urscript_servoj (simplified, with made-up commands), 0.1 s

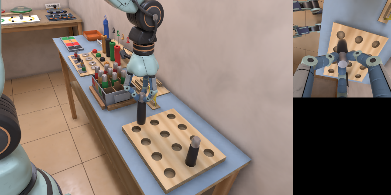R joints 19 -1 118 4 53 17, 339 -119 154, 0 -1 -100, 79 -61 0, 18, tips 0 -16 145, 15 9 146, -15 9 146. Torso joints 200. Base. Camera -93 -438 518, 68 47 -57, 60 -80 5
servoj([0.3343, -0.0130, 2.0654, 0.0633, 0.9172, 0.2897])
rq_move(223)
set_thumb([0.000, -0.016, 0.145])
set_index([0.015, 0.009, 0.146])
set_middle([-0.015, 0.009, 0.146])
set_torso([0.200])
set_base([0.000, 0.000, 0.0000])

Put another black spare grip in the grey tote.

servoj([0.2043, -0.0026, 2.0112, 0.0444, 0.9550, 0.4307])
rq_move(250)
set_thumb([0.000, 0.001, 0.136])
set_index([-0.007, -0.004, 0.131])
set_middle([0.008, -0.004, 0.131])
